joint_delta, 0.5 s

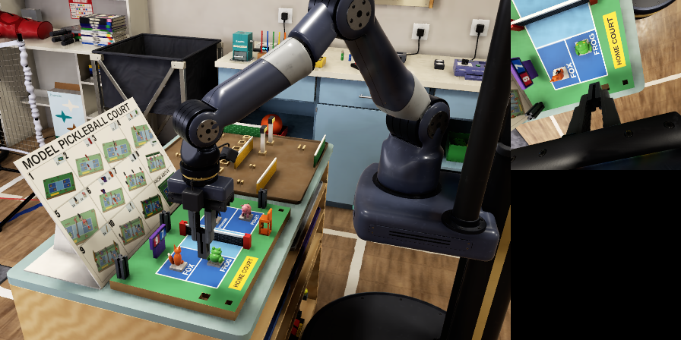R joints -49 50 64 0 66 140, 429 417 142, 0 -1 -100, -100 3 0, 17. Torso joints 441. Base. Camera 120 1118 656, 25 -86 -44, -96 -29 1

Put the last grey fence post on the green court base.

R469574468506455533483
